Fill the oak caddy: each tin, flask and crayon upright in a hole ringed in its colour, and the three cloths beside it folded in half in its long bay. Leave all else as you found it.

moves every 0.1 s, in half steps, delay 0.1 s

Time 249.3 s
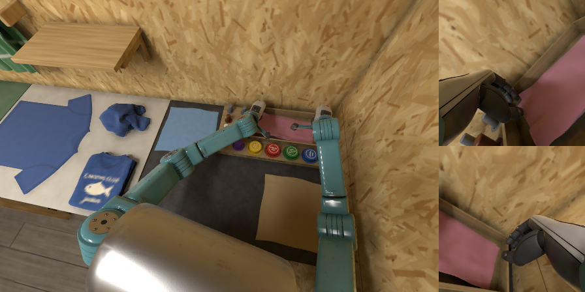C561 R586669368511597521545476586016t515531624i521562625m504563625e574654269 L536686394513592536464538415029t515477624i521434625m504433625e456657321

L508454458489504503500t500495500m500501500
L510454454488504504500t500494500m500509500
R500500500 L509460456487502506500m500510500e506482509
L508468460487502506500
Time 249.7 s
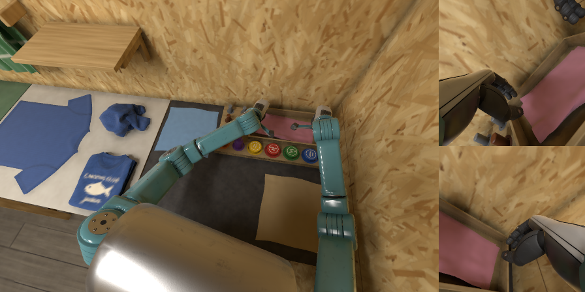C561 R586669368511597522545476586016t515531624i521562625m504563625e574654269 L537677385512595528462531413027t515474624i521434626m504430626e456655323

L505474465488502504500t500499500
L505478470491502504500
L505482477493502503500
L503488483
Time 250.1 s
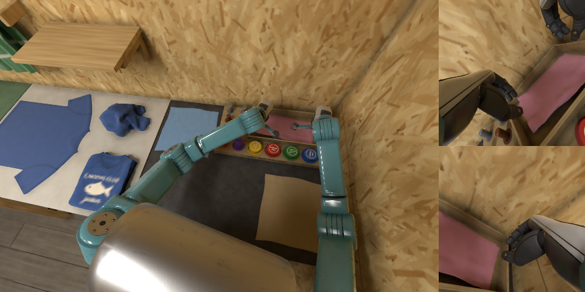C561 R586669368511597522545476586016t515531624i521562625m504563625e574654269 L539671377509598520459522411025t515473624i521434626m504433626e458652324

L501494491496500502500
L500498496
hold
hold
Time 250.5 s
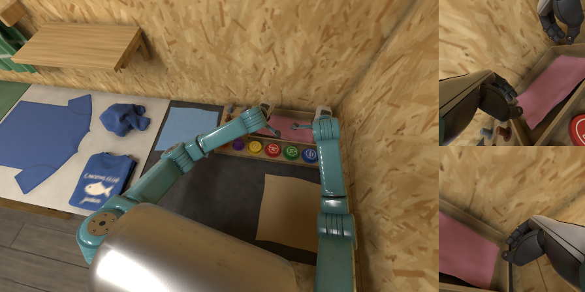C561 R586669368511597521545476586016t515531624i521562625m504563625e574654269 L539670376508598518459520411025t515473624i521434626m504433626e458652324

hold
B497501498
B487502492
B473504484
B460505477
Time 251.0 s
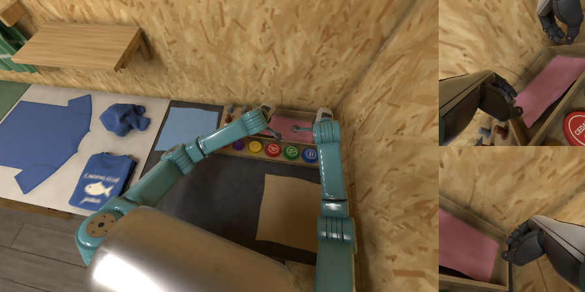C561 R587670364511597521547476585016t515531624i521562625m504563625e574654266 L540671372509598518458520412024t515473624i521434626m504433626e458652322

B451507471
B445508467
B442509465
B443509465
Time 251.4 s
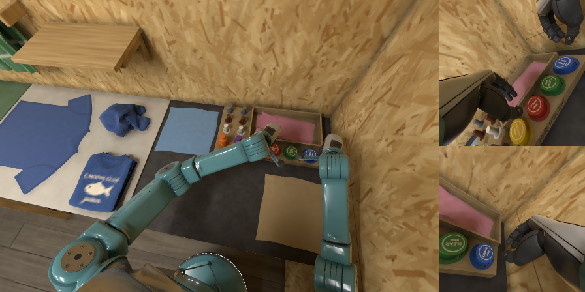C561 R587669333513597520554476580016t515531624i521562625m504563625e566654240 L541670346510598517450520416024t515473624i521434626m504433626e456652306

B447508468
B455506473
B465505479
B478503486
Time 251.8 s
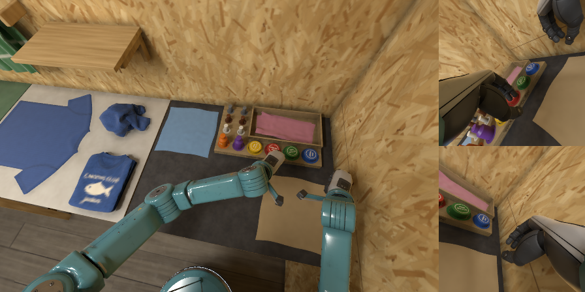C561 R585669301515597519562476574016t515531624i521562625m504563625e552654206 L540670318512598517441520422024t515473624i521434626m504433626e451652285

B491501494
hold
hold
hold
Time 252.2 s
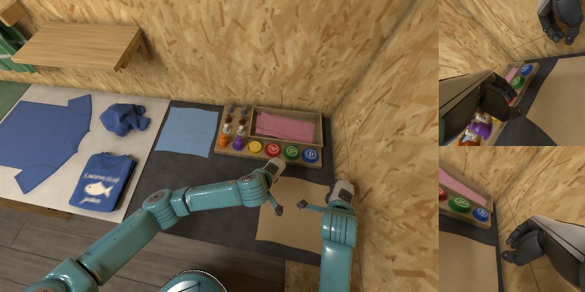C561 R585669298515597519563476574016t515531624i521562625m504563625e551654204 L540670316512598516440520422024t515473624i521434626m504433626e450652283

hold
hold
hold
R499504497500498500500t500494500i500506500m500506500 L499504494500498500500t500505500i500495500m500495500
R497506493497494501500t500489500i500512500m500511500 L496506488497494501500t500511500i500489500m500490500
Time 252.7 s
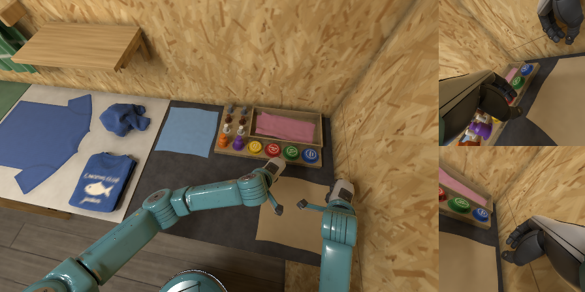C561 R585669298515597519563476574017t515531624i521562625m504563625e551654204 L540670316512598516441520422025t515473624i521434626m504433626e450652283

R496512488494490501500t500486500i500514500m500513500 L495512482496492500500
R495516485494488501500m500509500 L493514477496488500500
R495522482493484500500 L491520469494486501500m500498500
R491524480492480502500e518506476 L489522465494484501500
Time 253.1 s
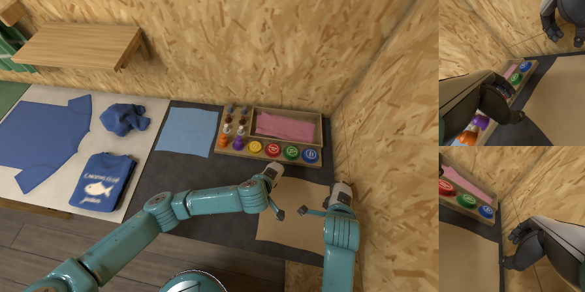C561 R583672295513598516556479580045t515517624i521577625m504577625e553656200 L538673310511598514448517417045t515483624i521423626m504423626e451655280

R491526477491478504500 L488524462493482500500
R491526477491478504500 L490526460492480502500
R492528479490480501500 L488526462492480502500
R493528477490480501500 L489528465492482502500
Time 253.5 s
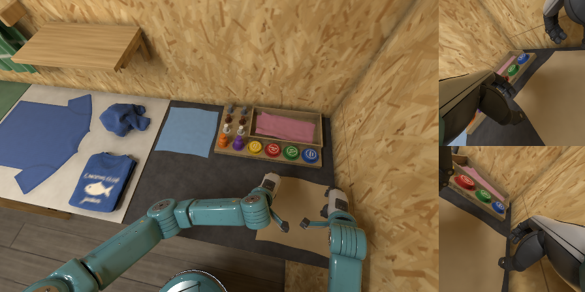C561 R581677290510599512544485588046t515516624i521577625m504577625e555657196 L536678303509599510458513410046t515484624i521423626m504423626e452658277

R494530480491480504500 L491530469492484502500
R496532483491482504500 L495532473492484502500
R499532487492486502500 L498532480494486501500
R499532490494488501500 L499532487494488501500e503500495
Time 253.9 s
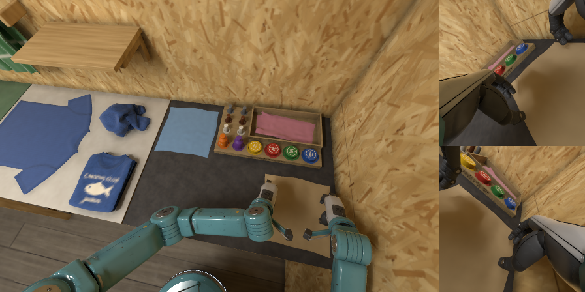C561 R580685286507600505531493595046t515516624i521577625m504577625e557659192 L535685296507600505470507405046t515484624i521423626m504423626e454662272

R501530491494490501500 L501528491494492501500e502494504
R500526493494492501500 L500520496496494502500e502494504
R502518497496494502500 L499516497496496502500e503498499
R501512498497496501500 L501510498497496501500e501500498
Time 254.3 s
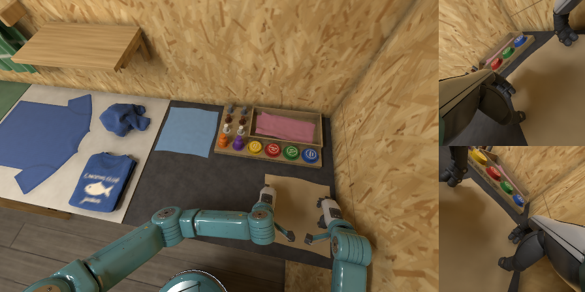C561 R580690284506600502525496597046t515516624i521577625m504577625e557660191 L535690295506600502475504403046t515484624i521423626m504423626e454661272

hold
hold
hold
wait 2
R502500501
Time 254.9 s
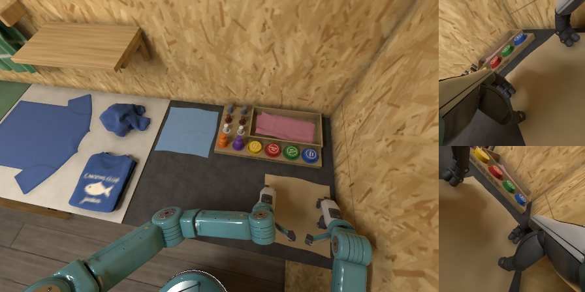C561 R580691284506600502524497597046t515516624i521577625m504577625e557660192 L535691295506600502476503403046t515484624i521423626m504423626e455661272

L502500501
hold
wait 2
R501504498 L500504500
R501508498 L500508500
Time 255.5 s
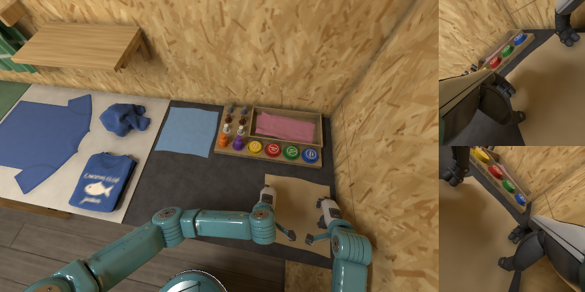C561 R581691284506600502524497597046t515516624i521577625m504577625e557660192 L535691295506600502476503403046t515484624i521423626m504423626e455661272

R500508500 L500508500
R500506500 L500506500
R500506500 L500506500
hold
hold
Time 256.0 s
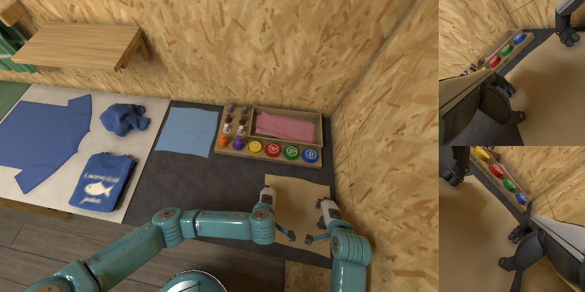C561 R581692284506600502524497597046t515516624i521577625m504577625e557660192 L535692295506600502476503403046t515484624i521423626m504423626e455661271

R501506503499500502500t500506500i500495500m500495500 L501506503t500494500i500506500m500506500
R501506506t500511500i500490500m500489500 L501506506497500501500t500488500i500512500m500512500e499492509
R503506507497500501500t500512500i500489500m500488500 L500506507i500512500m500512500e499488513
R502506508t501505500i500499500m501500500 L502506508t500490500i500506500m500502499e497490512
R502506508t501515497i500495499m500498499 L501506506t500497500i500503500
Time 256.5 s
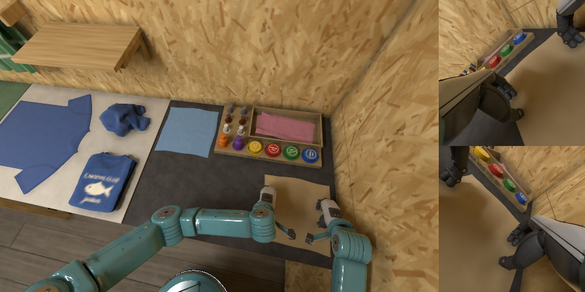C561 R581692285506600500524499597032t515520625i521567625m504566625e557659193 L535692296506600501476502403026t515474624i521434626m504431626e455659274

R502506508t503526494i500488497m500495498 L501506506t500498499i500504499m500504499
R503504511t503532491i500483495m500491497 L501506510t501488496i500510497m500508498
R503502511i499487496m500492498 L501504510t502479493i499514495m500511498
R502500508t501511496i499493498m500494499 L501504510t502480494i499512496m500508498
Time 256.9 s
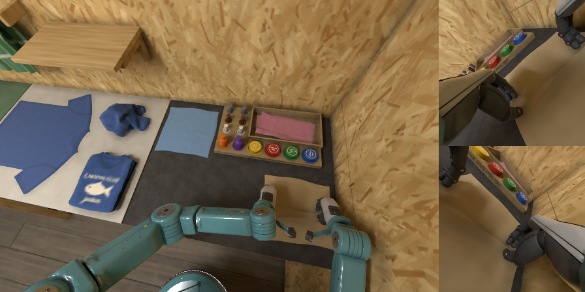C561 R581693287506600500524499597000t517545619i521555622m504561623e556658195 L536692297506600500476502403014t515467623i521442624m505435624e455659274

R501500506t500502500i500496500 L500502507t501490497i500506498m500505499
Rt499483506i501508503m500506503 Lt500500501i500501500m500502500
Lt500504502i500500501m500500501
Ri500510503 Lt500505502i500499501
